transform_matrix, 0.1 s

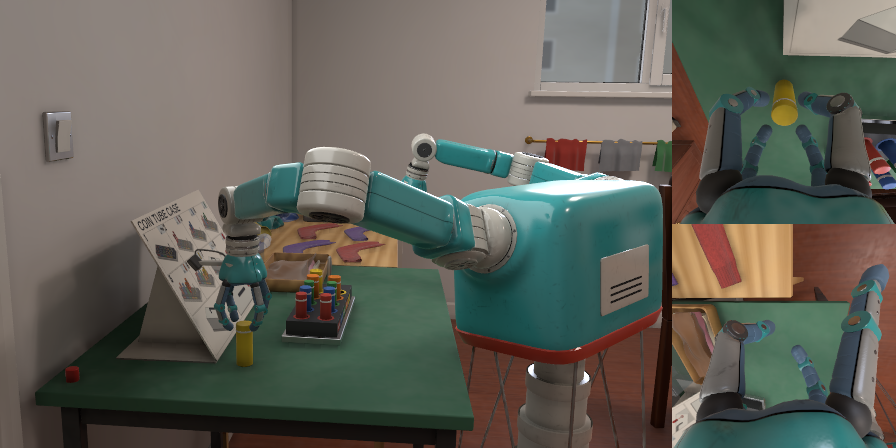R 619 -205 151, 25 4 -97, -97 9 -24, 31, tips 0 -22 123, 90 0 114, 0 22 123, -96 0 108. L 331 539 86, 0 -1 -100, 100 1 0, 45, tips 0 29 123, 30 0 123, 0 -30 123, -30 0 123. Base. Camera -619 1163 481, 73 -65 -19, -66 -75 1
right matrix: -0.076 -0.966 0.248 0.619 -0.995 0.089 0.041 -0.205 -0.062 -0.243 -0.968 0.151; gripper: 0.031; thumb: 0.000 -0.022 0.123; index: 0.090 0.000 0.114; middle: 0.000 0.022 0.123; ring: -0.096 0.000 0.108
left matrix: -0.007 1.000 0.005 0.331 1.000 0.007 -0.007 0.539 -0.007 0.005 -1.000 0.086; gripper: 0.045; thumb: 0.000 0.029 0.123; index: 0.030 0.000 0.123; middle: 0.000 -0.030 0.123; ring: -0.030 0.000 0.123
base: 0.000 0.000 0.000

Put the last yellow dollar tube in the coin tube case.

right index: 0.094 0.000 0.111; ring: -0.096 0.000 0.109
left matrix: -0.007 1.000 0.005 0.331 1.000 0.008 -0.007 0.539 -0.007 0.005 -1.000 0.072; gripper: 0.046; thumb: 0.000 0.030 0.124; index: 0.030 0.000 0.124; ring: -0.030 0.000 0.124
